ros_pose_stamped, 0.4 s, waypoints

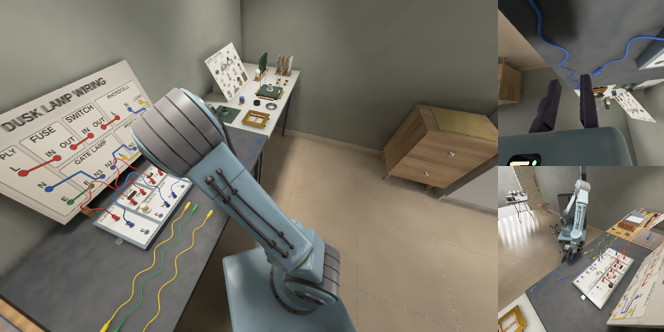R 501 134 83, 44 -26 -86, 50 87 0, 27. Base. Camera 15 165 677, 63 -17 -76, -26 -97 0
pose: {position: {x: 0.5010, y: 0.1336, z: 0.0831}, orientation: {x: 0.249, y: 0.932, z: -0.069, w: 0.255}}
gripper: {position: 0.0267}
base: {forward: 0.0000, left: 0.0000, turn_left: 0.000}

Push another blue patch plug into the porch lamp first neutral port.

pose: {position: {x: 0.6319, y: 0.0853, z: 0.0605}, orientation: {x: 0.467, y: 0.858, z: -0.103, w: 0.184}}
base: {forward: -0.0002, left: -0.0001, turn_left: 0.000}
